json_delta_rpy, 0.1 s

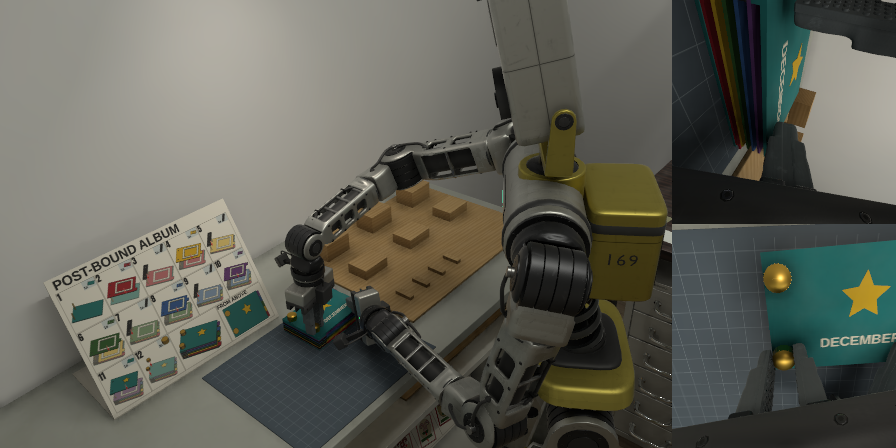R 487 -71 55, 0 0 -100, -35 -94 0, 20. L 425 -165 47, 55 -79 -28, 16 -23 96, 0. Base. Camera 134 1005 973, 22 -83 -51, -97 -21 -8

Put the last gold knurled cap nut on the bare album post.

{"right": {"rotation": {"roll": 0.0, "pitch": 0.0, "yaw": -11.8}, "grip": 0.10}}
